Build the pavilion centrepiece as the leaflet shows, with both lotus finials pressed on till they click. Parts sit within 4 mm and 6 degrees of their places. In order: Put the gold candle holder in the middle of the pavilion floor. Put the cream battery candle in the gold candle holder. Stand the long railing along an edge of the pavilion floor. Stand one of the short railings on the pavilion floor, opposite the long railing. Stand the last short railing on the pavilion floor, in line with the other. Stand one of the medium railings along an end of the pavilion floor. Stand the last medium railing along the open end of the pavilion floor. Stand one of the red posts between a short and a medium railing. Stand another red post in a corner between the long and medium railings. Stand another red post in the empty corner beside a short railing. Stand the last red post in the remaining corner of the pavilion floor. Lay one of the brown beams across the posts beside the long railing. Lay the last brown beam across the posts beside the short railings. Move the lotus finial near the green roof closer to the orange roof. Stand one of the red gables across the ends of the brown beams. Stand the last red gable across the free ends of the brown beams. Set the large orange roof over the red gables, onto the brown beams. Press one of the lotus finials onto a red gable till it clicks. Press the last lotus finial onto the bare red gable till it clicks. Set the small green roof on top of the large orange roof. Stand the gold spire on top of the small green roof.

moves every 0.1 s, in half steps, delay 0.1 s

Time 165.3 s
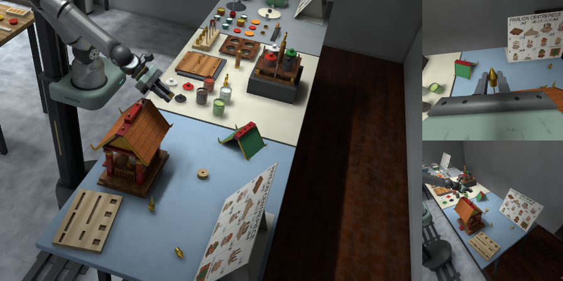C541 R488743577582549471467500406021e363678628

R428480502489496464500
R428482505489496464500
R435490503490496468500
R456510502494496479500
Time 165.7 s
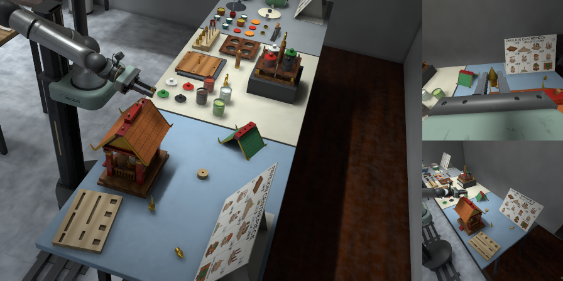C541 R471738578593522470469500405021e334700623

R480524502496498489500
R494518500
hold
hold
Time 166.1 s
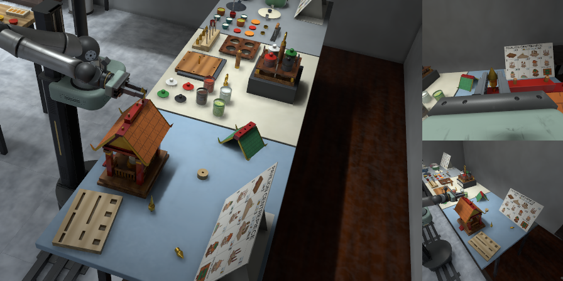C541 R465741578595511471471500404021e324716620

hold
hold
R500506500
R502514501
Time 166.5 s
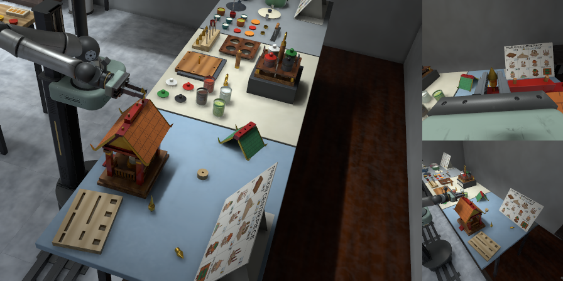C541 R465741578595511471471500404021e324715620

R502516501501502498500
R500514500
R500516500500500500500
R500518500
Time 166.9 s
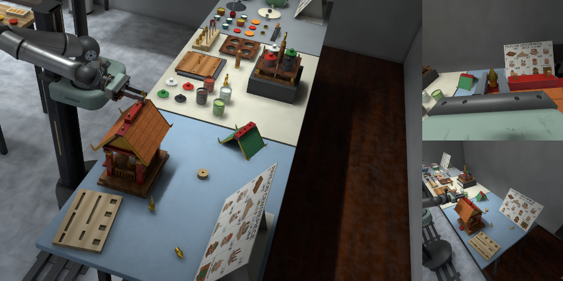C541 R465744578595511470470501405021e325716619

R500512500
hold
hold
R500510500
R500514500
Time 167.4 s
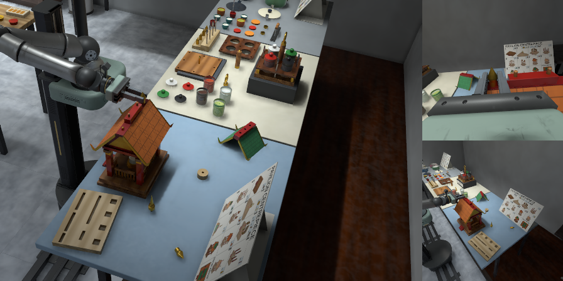C541 R465746578595510470470500405021e324718618

R500516500
R501518498
hold
R500514500
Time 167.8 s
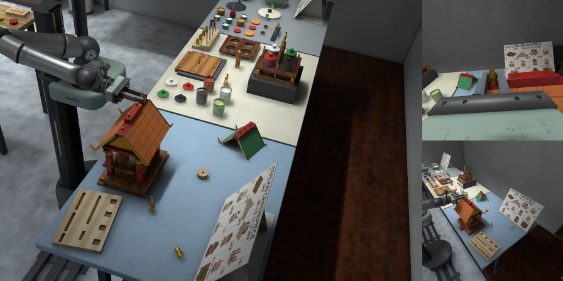C541 R465746578595509470470500405022e324720617

R500504500
R500498500
R500492500
R500488500
